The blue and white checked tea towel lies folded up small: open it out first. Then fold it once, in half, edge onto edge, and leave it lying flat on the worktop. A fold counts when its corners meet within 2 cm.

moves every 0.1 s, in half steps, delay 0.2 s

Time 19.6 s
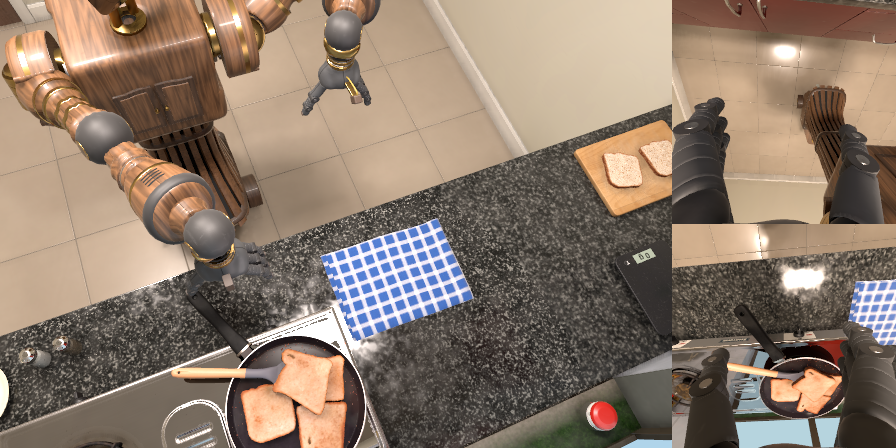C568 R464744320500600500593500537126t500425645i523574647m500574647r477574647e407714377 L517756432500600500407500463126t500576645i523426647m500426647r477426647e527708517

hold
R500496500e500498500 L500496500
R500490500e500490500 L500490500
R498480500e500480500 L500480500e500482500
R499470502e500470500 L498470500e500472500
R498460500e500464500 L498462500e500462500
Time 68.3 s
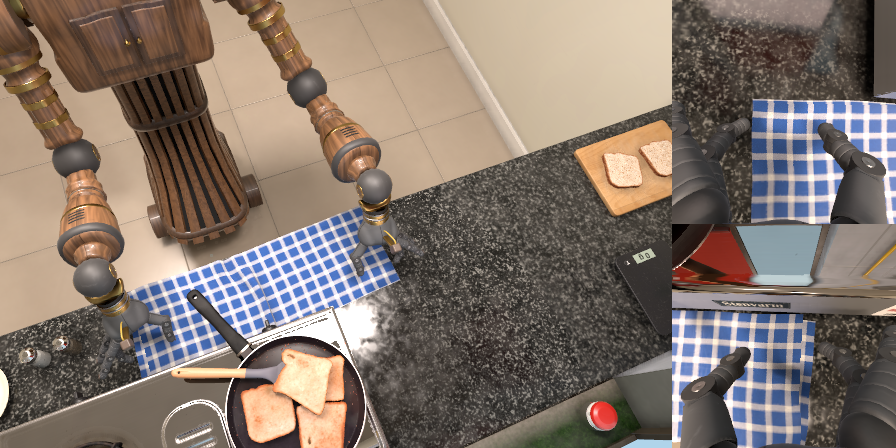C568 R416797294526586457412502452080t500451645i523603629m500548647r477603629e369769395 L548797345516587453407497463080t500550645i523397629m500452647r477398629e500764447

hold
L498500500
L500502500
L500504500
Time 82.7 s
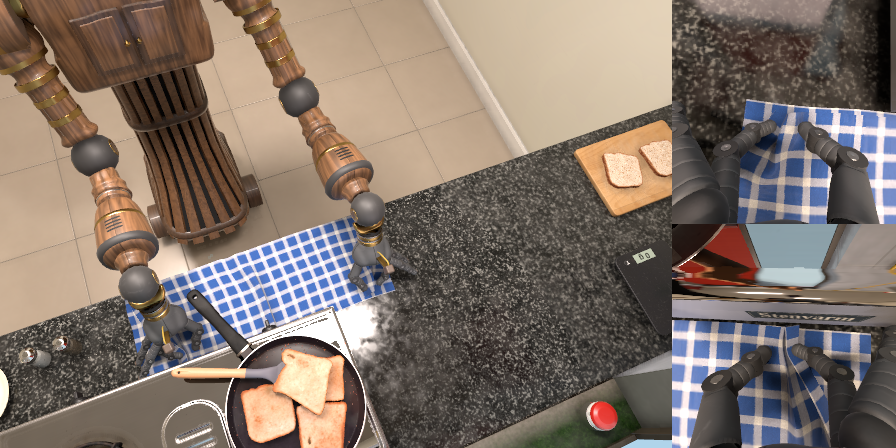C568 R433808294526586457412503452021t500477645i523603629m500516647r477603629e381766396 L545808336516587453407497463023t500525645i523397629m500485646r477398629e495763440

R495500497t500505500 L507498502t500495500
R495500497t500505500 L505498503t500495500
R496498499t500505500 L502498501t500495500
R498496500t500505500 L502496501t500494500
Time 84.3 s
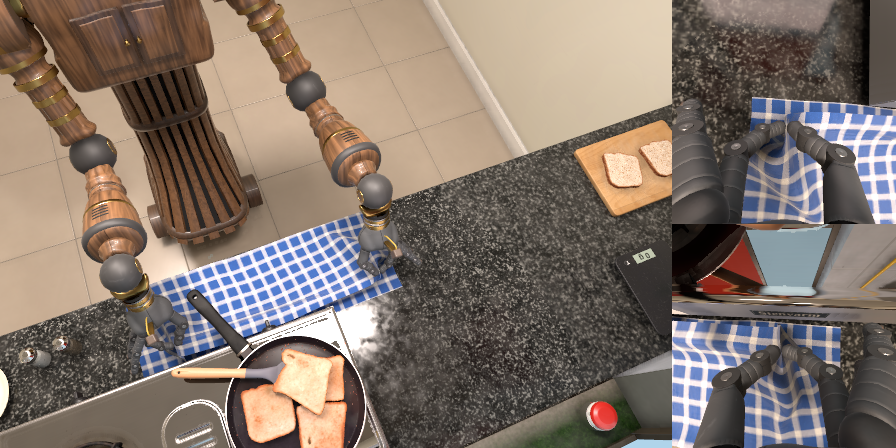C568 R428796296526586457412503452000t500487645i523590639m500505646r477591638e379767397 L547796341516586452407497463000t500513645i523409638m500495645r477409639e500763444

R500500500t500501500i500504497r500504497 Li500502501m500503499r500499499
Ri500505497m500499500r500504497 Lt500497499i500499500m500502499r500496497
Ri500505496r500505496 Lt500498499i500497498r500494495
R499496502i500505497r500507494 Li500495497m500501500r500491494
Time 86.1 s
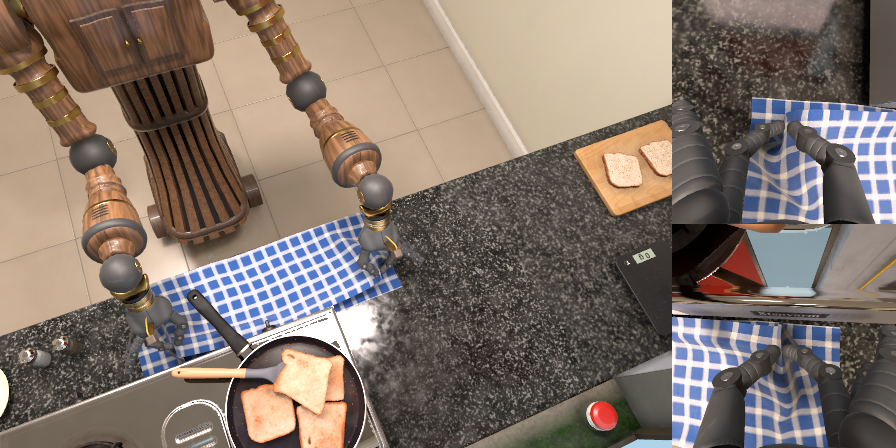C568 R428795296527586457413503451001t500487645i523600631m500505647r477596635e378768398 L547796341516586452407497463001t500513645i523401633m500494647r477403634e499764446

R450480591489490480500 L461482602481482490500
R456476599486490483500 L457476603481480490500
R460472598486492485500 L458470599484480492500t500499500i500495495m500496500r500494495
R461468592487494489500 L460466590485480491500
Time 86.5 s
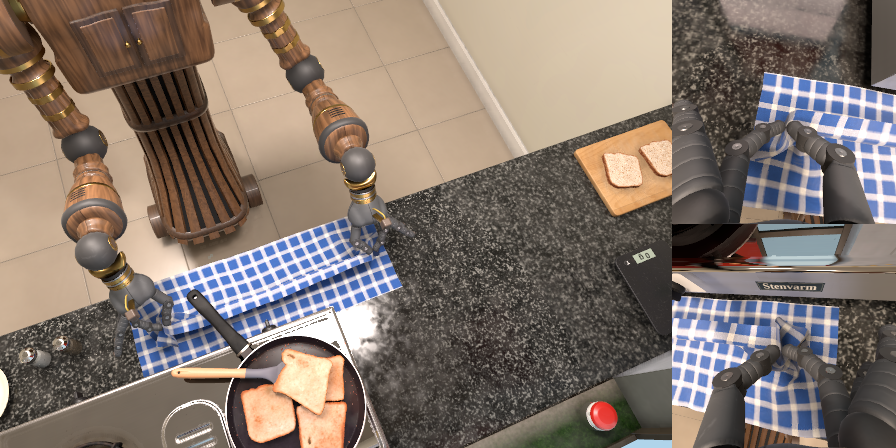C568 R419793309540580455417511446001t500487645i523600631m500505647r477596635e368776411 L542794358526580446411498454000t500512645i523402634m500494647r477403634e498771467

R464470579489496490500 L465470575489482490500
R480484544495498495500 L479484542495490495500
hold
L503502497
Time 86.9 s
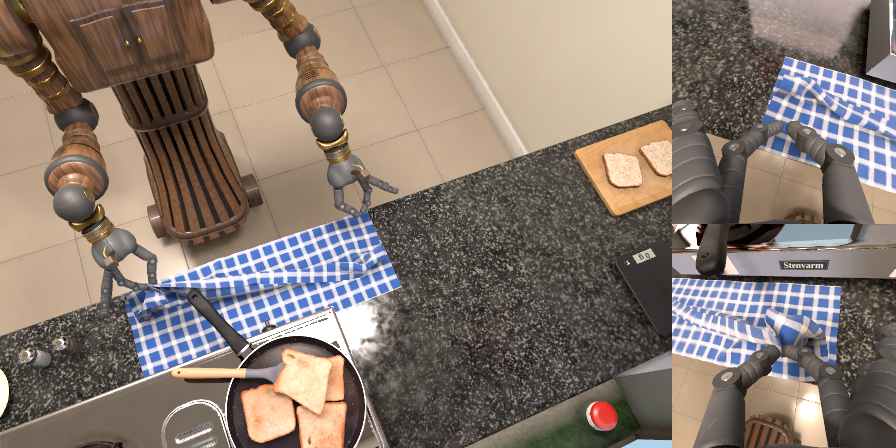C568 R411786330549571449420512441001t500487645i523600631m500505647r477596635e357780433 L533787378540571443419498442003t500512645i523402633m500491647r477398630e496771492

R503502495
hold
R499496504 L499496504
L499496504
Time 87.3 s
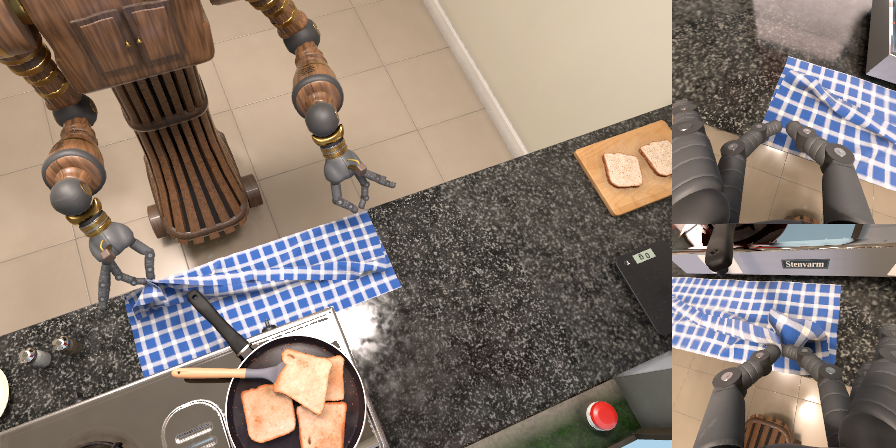C568 R411786331549570449421512441001t500487645i523600631m500505647r477596635e356780435 L533787378541571443420498441003t500512645i523402633m500490647r477397629e496771493

R500500500
R501502498
hold
hold
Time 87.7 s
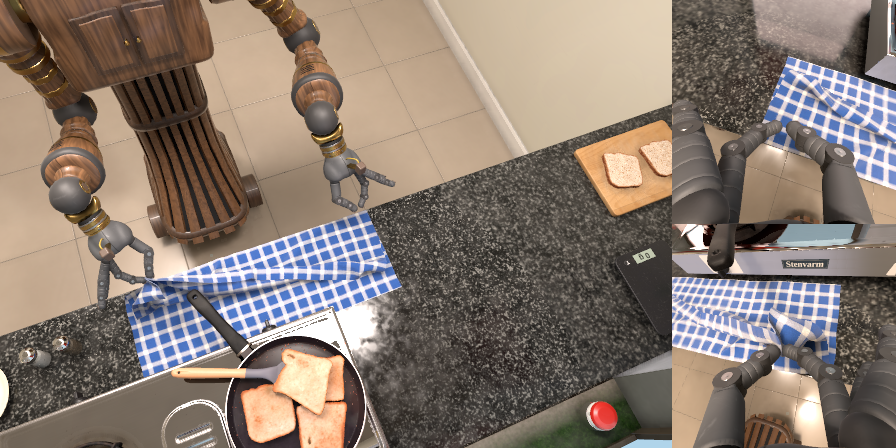C568 R410785331549570449421512440001t500487645i523600631m500505647r477596635e357780435 L532786379541571443420498441003t500511645i523402633m500490647r477397629e496771493

hold
hold
hold
hold
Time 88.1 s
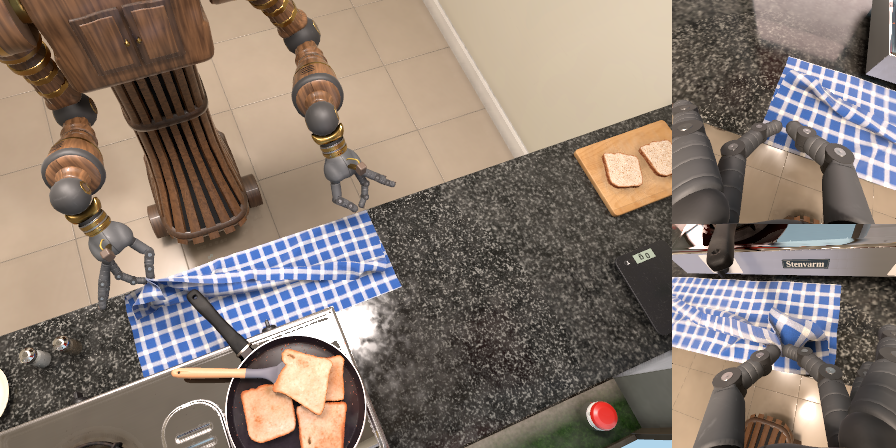C568 R411786331549570449421512440001t500487645i523600631m500505647r477596635e357780435 L533786379541571443420498440003t500511645i523402633m500490647r477397629e496771493

hold
hold
L506504482504488507500t500504500m500495500
L514508464509478512500t500513500m500487500
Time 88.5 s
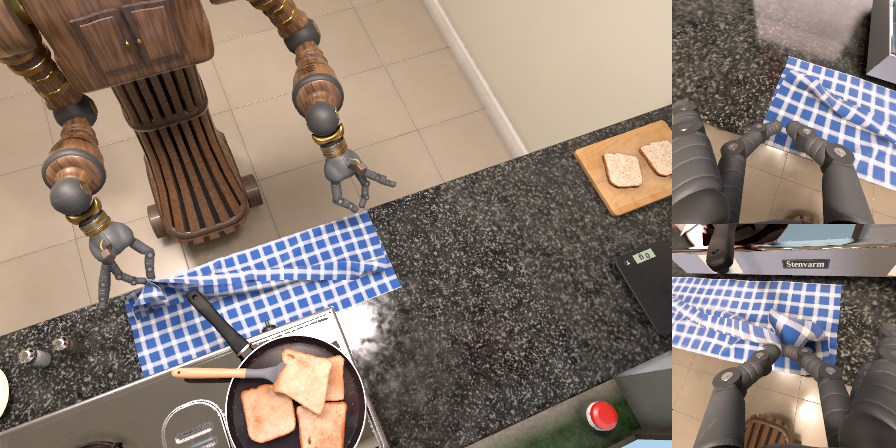C568 R411786331549570449421512440001t500487645i523600631m500505647r477596635e357780435 L533786379541571443420498440003t500511645i523402633m500490647r477397629e496771493

L513510453512474514500t500521500i500498498m500479500
L514510455512472516500t500525500m500475500
L515508459512472516500
L515508461512474516500i500497498
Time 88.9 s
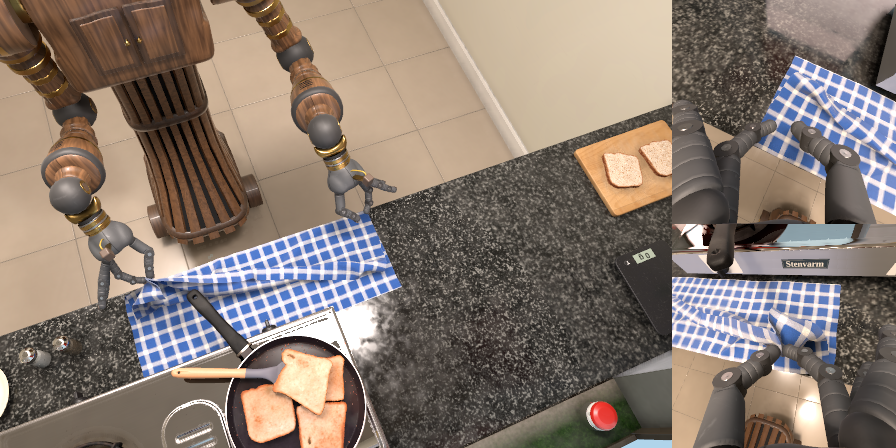C568 R410786331549570449421512440001t500487645i523600631m500505647r477596635e357780435 L535788372542578454431496428029t500524645i523403634m500477647r477397629e489775473

L515508459510474516500
L516508457510472514500i500496497
L516510457512472514500i500495496
L516510457512474516500
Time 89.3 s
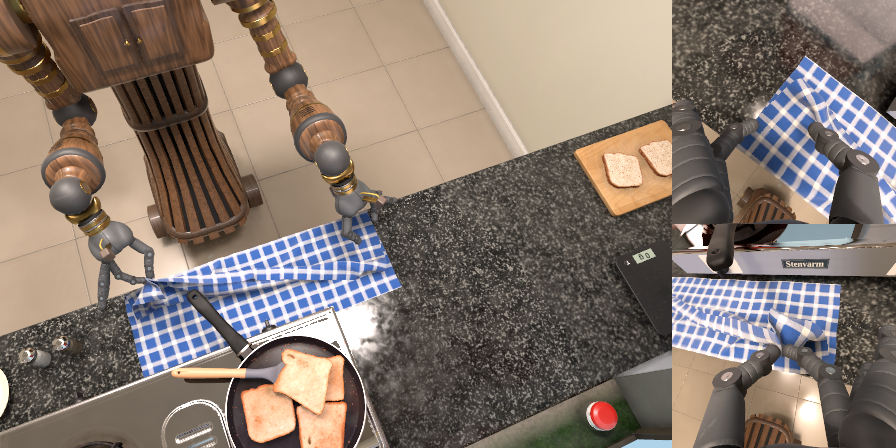C568 R410786331549570449421512440001t500487645i523600631m500505647r477596635e357780435 L539790364540586468445494416058t500538645i523402633m500462647r477397629e488773457

L517508459512474514500
L515510461510474514500
L514520464507478513500
L513530468506484509500
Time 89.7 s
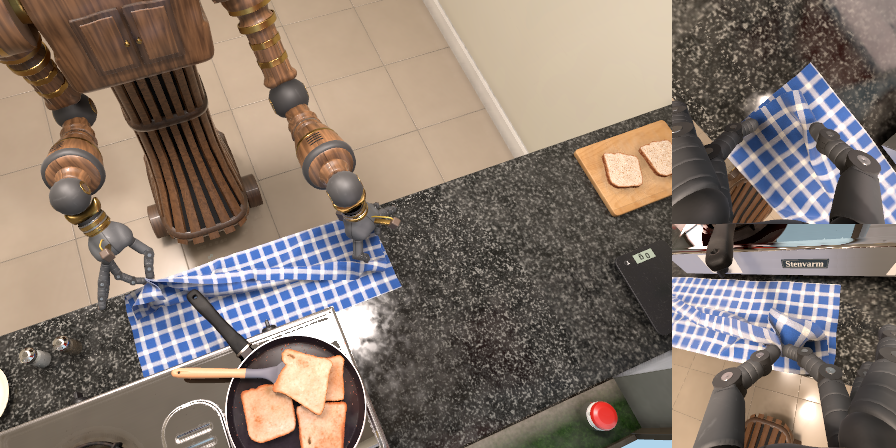C568 R410786331549570449421512440001t500487645i523600631m500505647r477596635e357780435 L542793355535592484464497407059t500539645i523398630m500462647r477397629e489766439

L509540479
L503544489500498500500
L500540498
L500530500
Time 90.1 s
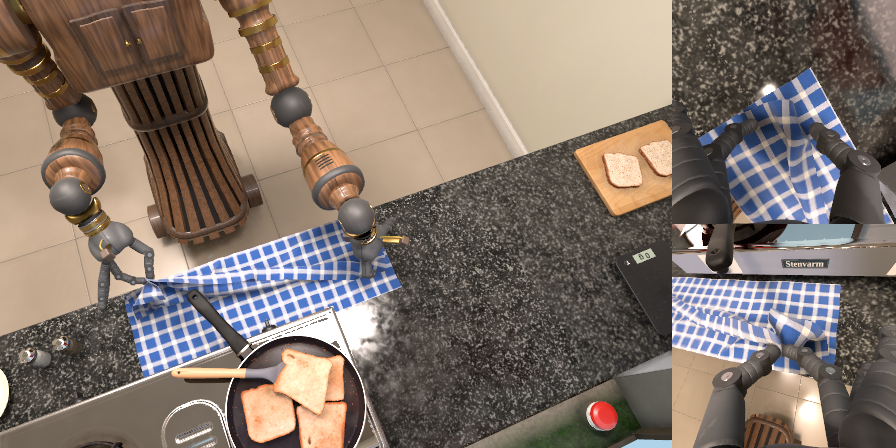C568 R410786331549570449421512440001t500487645i523600631m500505647r477596635e357780435 L545799348530595493476500403060t500539645i523397629m500462647r477397629e491759429

L500516502500500500500
hold
hold
Lt500496500m500504500
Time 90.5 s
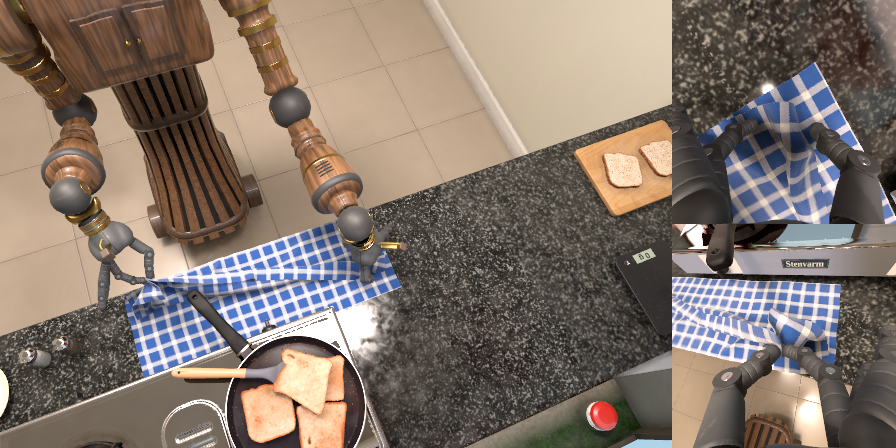C568 R410786331549570449421512440001t500487645i523600631m500505647r477596635e357780435 L545806348530595493477500403060t500539645i523397629m500462647r477397629e490759429

L500500502t500495500m500505500
L500502502
L500502502t500495500m500505500
L499502502t500495500m500505500
L499502504t500495500m500505500
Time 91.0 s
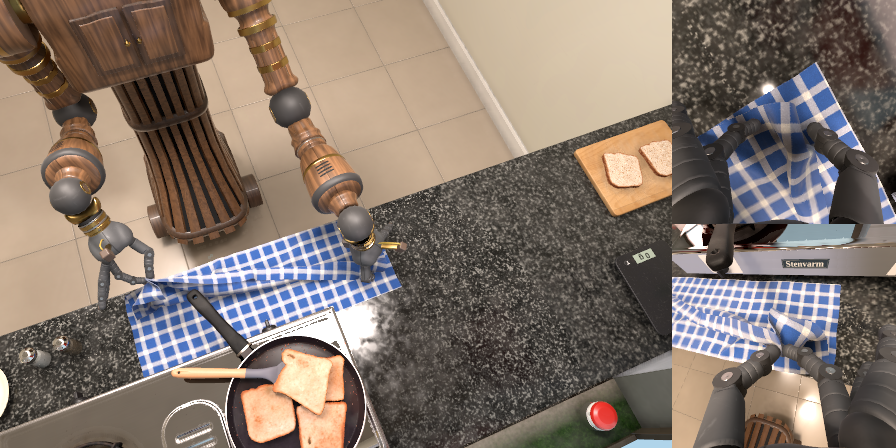C568 R410786331549570449421512440001t500487645i523600631m500505647r477596635e357780435 L545806348530595493477500403052t500536645i523397629m500466647r477397629e490759429

Lt500495500m500505500
L500500502t500495500m500505500
Lt500495500m500505500
Lt500495500m500505500
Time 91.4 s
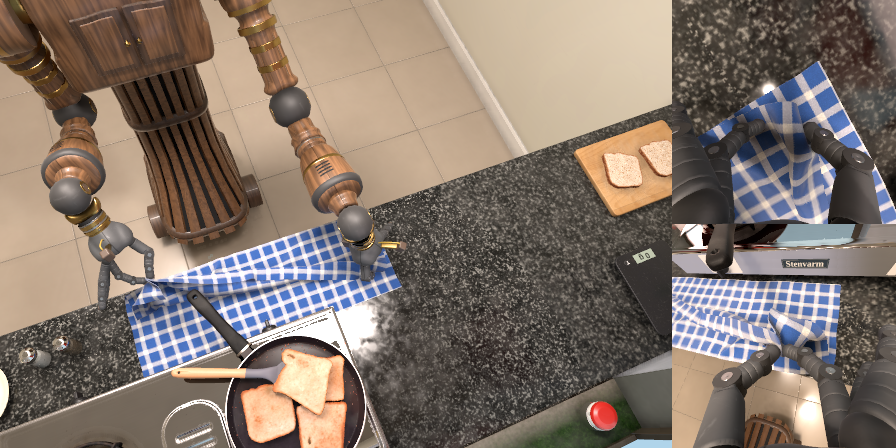C568 R410786331549570449421512440001t500487645i523600631m500505647r477596635e357780435 L545807349530595493477500403043t500531645i523397629m500471647r477397629e490760430

Lt500495500m500505500
L500500502t500495500m500505500
Lt500495500m500505500
Lt500495500m500505500
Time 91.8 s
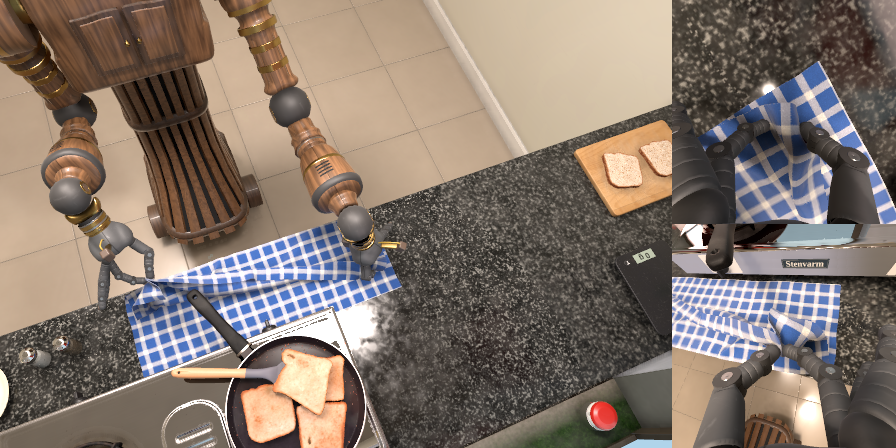C568 R410786331549570449421512440001t500487645i523600631m500505647r477596635e357780435 L545807349530595493477500403032t500526645i523397629m500476647r477397629e490760430

Lt500495500m500505500
Lt500495500m500505500
Lt500495500m500505500
Lt500495500m500505500
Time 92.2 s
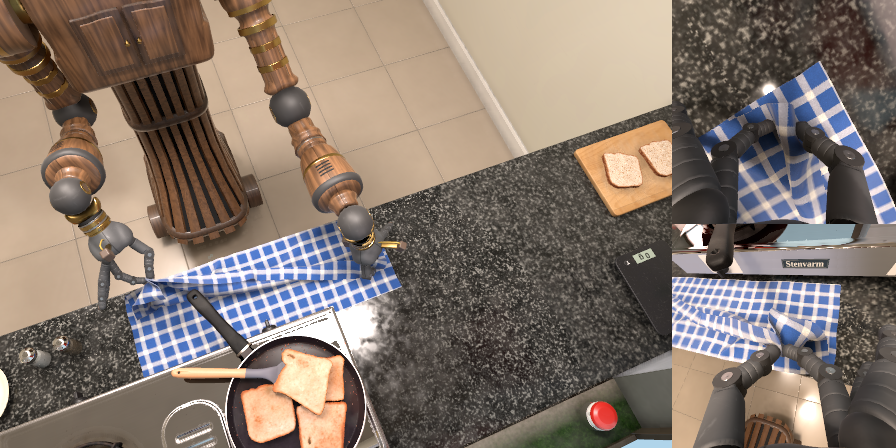C568 R410786331549570449421512440001t500487645i523600631m500505647r477596635e357780435 L545807349530595493477500403021t500521645i523397629m500482647r477397629e490760430

Lt500495500m500505500
Lt500495500m500505500
L500498500t500495500m500505500
L500496500498500500500t500495500m500505500
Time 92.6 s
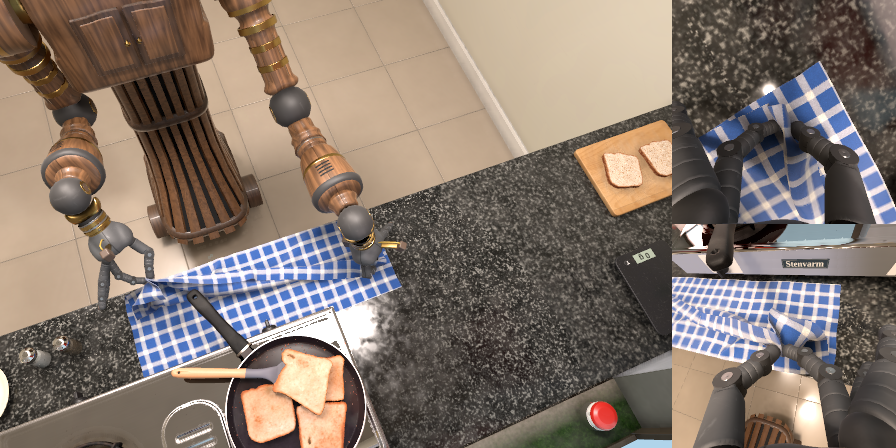C568 R410786331549570449421512440001t500487645i523600631m500505647r477596635e357780435 L545807349530595493477500403010t500515645i523397629m500487647r477397629e490760430

L500494500t500495500m500506500
L500494502498500500500t500495500m500506500
L501488504496500499500t500495500m500507499
L501480504494500499500t500494500m500508499
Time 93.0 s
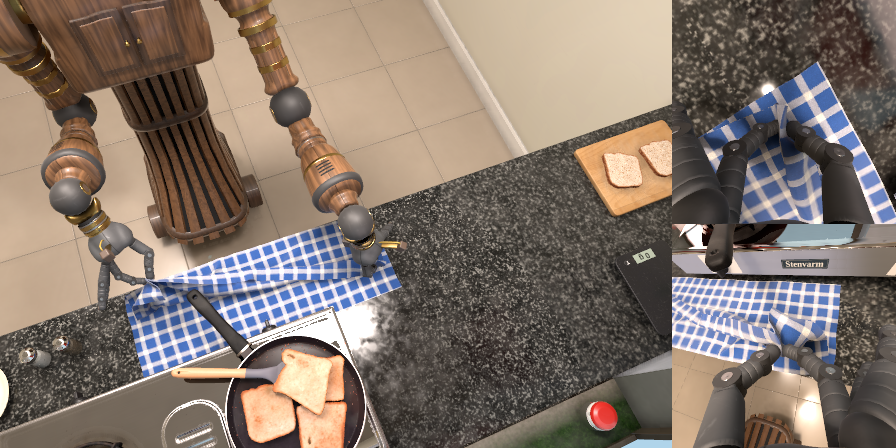C568 R411786331549570449421512440001t500487645i523600631m500505647r477596635e357780435 L545807349530595492477499403001t500511645i523397629m500492648r477397629e490760431

L499472504490500500500t500495498m500509496
L498466507488500501500t500488494i500503503m500519490r500502502
L498464515488500501500t500481490i500506505m500529483r500506505
L496462524486500501500t500479489i500506505m500531482r500508507
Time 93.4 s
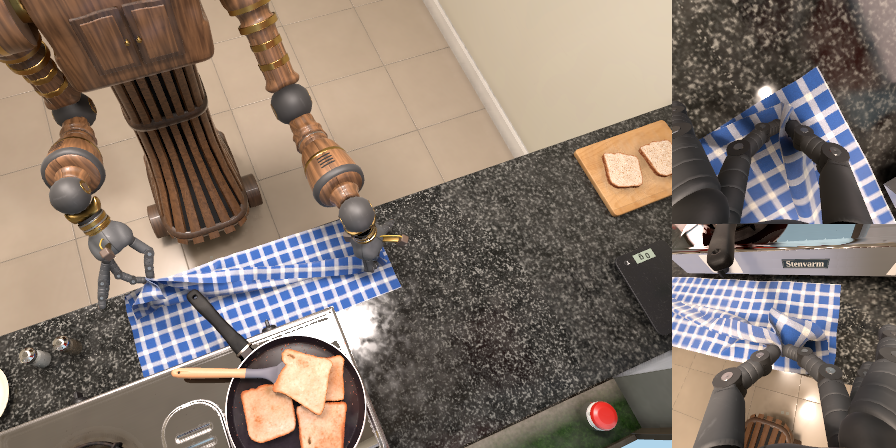C568 R410786331549570449421512440001t500487645i523600631m500505647r477596635e356781435 L545802350530594486477493403000t500510647i523397629m500493649r477397629e491762435

L495466528488500501500i500506505r500507506
L496472526490500500500i500506505r500506505
L498484515i500506505r500506505
Li500506505
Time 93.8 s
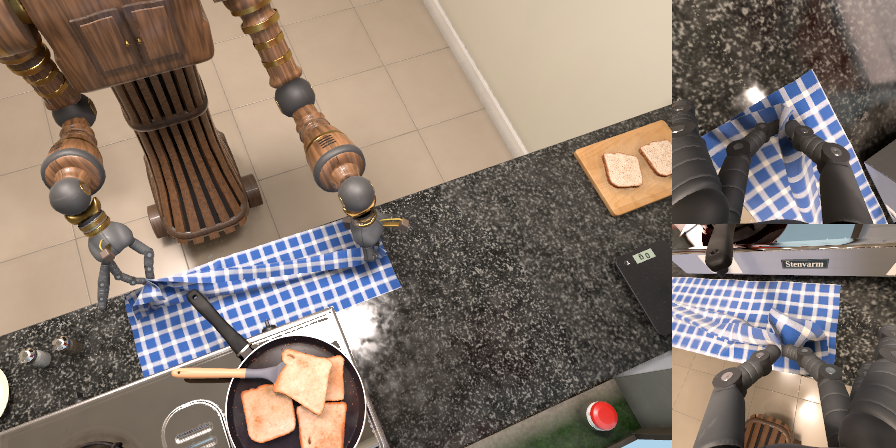C568 R410786331549570449421512440001t500487645i523600631m500505647r477596635e356780435 L544794354530593477477484404000t500510646i523404635m500493648r477405635e494766443

Lr500504503
Li500503502
hold
hold
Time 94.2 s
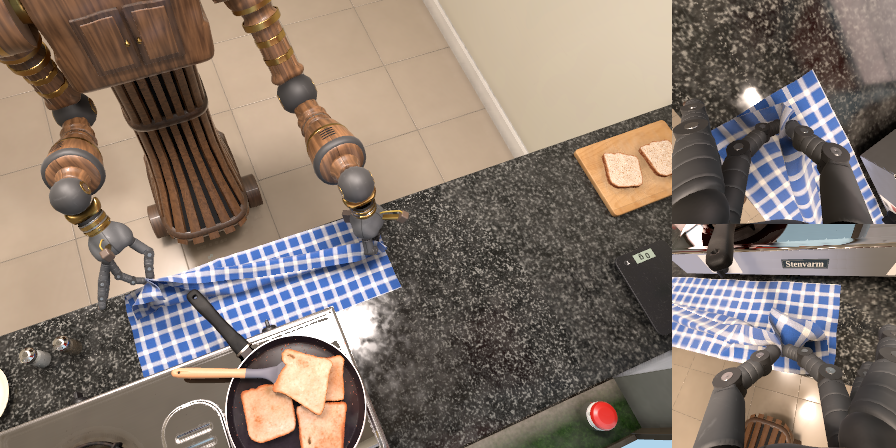C568 R410786331549570449421512440001t500487645i523600631m500505647r477596635e356780435 L544793355529592476477483404000t500510646i523411640m500493648r477411640e494766444

hold
L501512496496494501500
L500524492492488502500
L499526494
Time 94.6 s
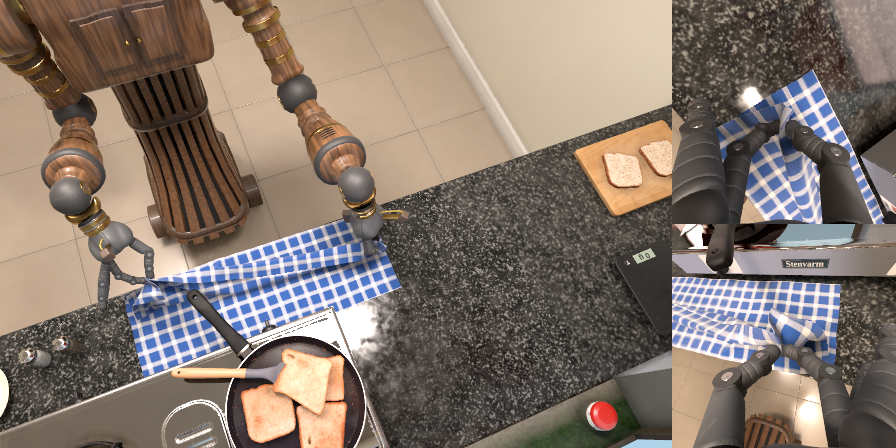C568 R410786331549570449421512440001t500487645i523600631m500505647r477596635e356780435 L544793355529592476477483404000t500510646i523413641m500493648r477411640e494766444

L498522499
L496520507
L494516516
L493514522504500499500
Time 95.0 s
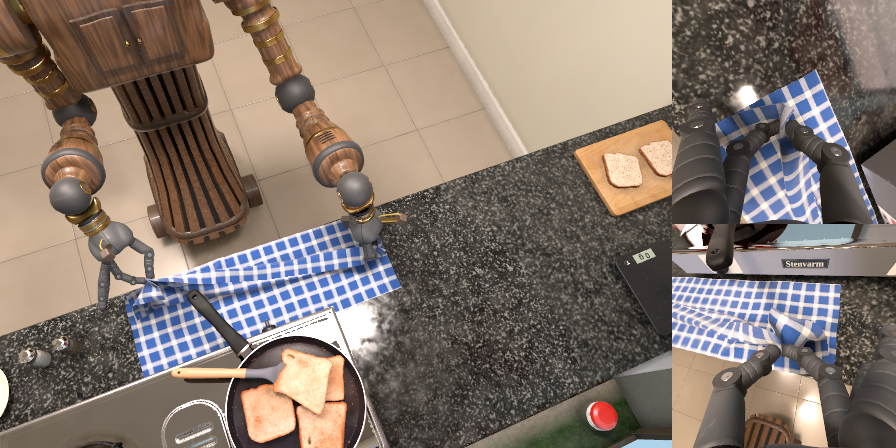C568 R410786331549570449421512440001t500487645i523600631m500505647r477596635e357780435 L544798354530592475482479404000t500510646i523413641m500493648r477411640e493767445

L494514524508500498500
L492514525510500498500
L491514523512500499500
L494510518510500498500
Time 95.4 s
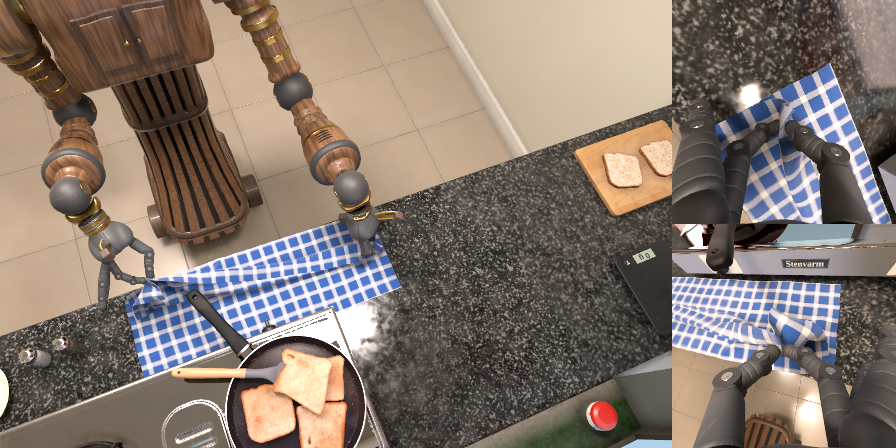C568 R410786331549570449421512440001t500487645i523600631m500505647r477596635e357780435 L543802359531593478482483403000t500510646i523413641m500493648r477411640e491769449

L495506514506500499500
L498502509
hold
hold
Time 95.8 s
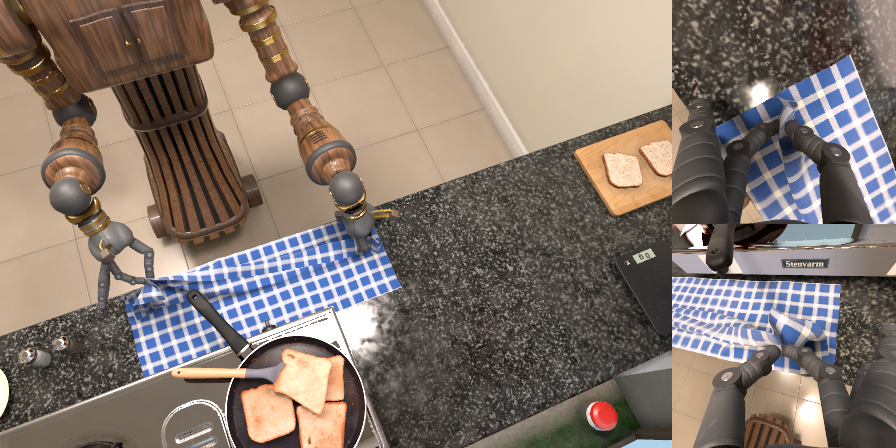C568 R410786331549570449421512440001t500487645i523600631m500505647r477596635e357780435 L541805363532593483482489402000t500510646i523413641m500493648r477411640e489770449

hold
hold
R504502491 L498504507508494506500
R510506481502502501500 L495506512515488513500
